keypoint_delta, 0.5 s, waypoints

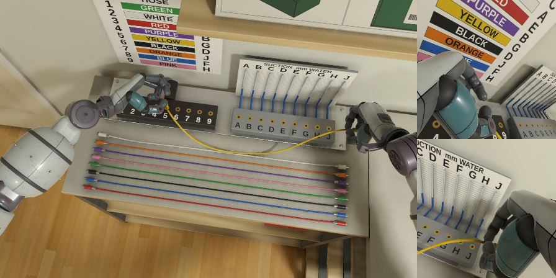R 388 938 371, -21 98 7, 15 -4 99, 0, tips 24 48 134, 28 68 136, 8 54 88. L -127 962 483, 90 41 -14, -15 -1 -99, 3, tips 24 -42 133, 26 -75 135, 8 -54 93. Base. Camera 1094, -1 94 35, 100 1 0

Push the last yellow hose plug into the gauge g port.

R479492528419466503420467511t501504498i500496498m500500500 L500501500501500505499500496t500500500i500500500m500500500
